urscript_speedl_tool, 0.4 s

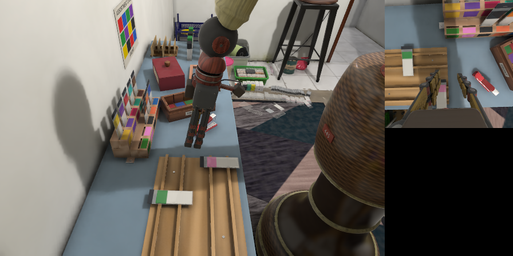R 6 463 507, -17 99 0, 3 1 100, 47. Camera 553, 0 65 76, 100 0 0

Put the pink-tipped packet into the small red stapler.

speedl(in_tool([-0.069, -0.072, 0.039, -0.03, -0.63, 0.02]), a=5)
rq_move(164)
